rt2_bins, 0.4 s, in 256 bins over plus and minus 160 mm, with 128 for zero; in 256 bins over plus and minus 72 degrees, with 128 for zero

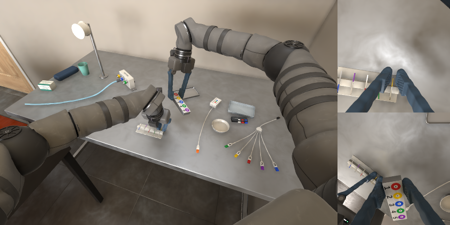R 611 -306 140, -15 22 -97, 8 -97 -23, 33. L 565 -216 24, 27 -25 -93, -68 -74 0, 8. Camera 94 -34 610, 65 -30 -70, -42 -91 0

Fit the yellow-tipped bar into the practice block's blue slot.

0 128 128 128 128 128 128 255 128 128 128 128 128 128 243
